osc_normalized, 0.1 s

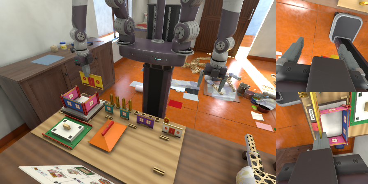R 351 -295 992, 1 1 -100, 100 0 1, 2. L 165 375 983, 1 1 -100, 0 -100 -1, 94. Base. Camera 893 280 1384, -75 -33 -58, -41 91 1

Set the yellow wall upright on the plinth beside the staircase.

[-0.012, -0.137, -0.031, 0.000, 0.000, 0.000, 0.99, -0.001, -0.002, 0.001, 0.000, 0.000, 0.000, -1.00, 0.000, 0.000, 0.000]
